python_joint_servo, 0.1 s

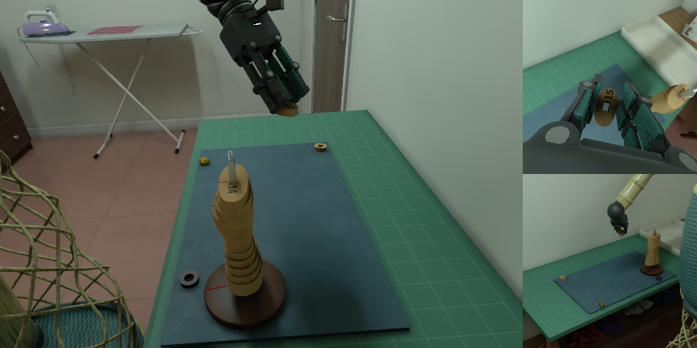R joints 118 9 42 110 77 79 -31, 733 -83 298, 43 -56 -71, -80 -60 -1, 32. Torso joints 818. Camera 653 -638 498, 5 84 -54, 99 -9 -5
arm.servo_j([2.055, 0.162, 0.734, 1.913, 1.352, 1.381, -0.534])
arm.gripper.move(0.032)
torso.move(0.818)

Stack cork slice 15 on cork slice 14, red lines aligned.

arm.servo_j([2.094, 0.225, 0.735, 1.933, 1.507, 1.477, -0.435])
arm.gripper.move(0.027)
